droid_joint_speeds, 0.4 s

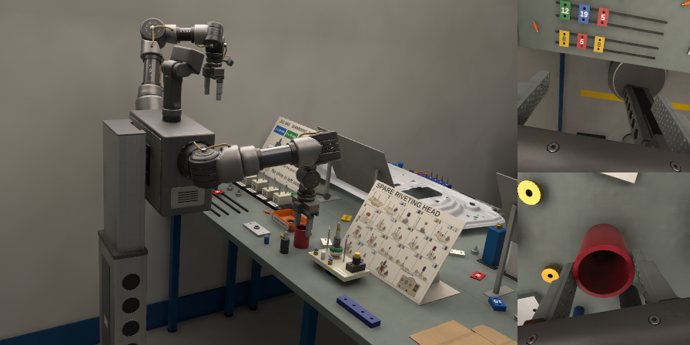R joints 102 18 -118 100 -64 8 -13, 520 -155 67, 0 0 -100, 6 -100 0, 58. L joints -7 147 25 102 -84 57 123, 389 420 461, 0 0 -100, 0 -100 0, 110. Torso joints 748. Base. Camera -649 -1840 961, 47 82 -32, 88 -47 7

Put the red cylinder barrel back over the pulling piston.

[0.10, 0.01, 0.05, 0.05, -0.06, 0.08, 0.01, 0.52, 0.01, 0.00, 0.00, 0.01, 0.00, 0.00, 0.00, 0.00, 0.000, 0.000, 0.000, 0.000]
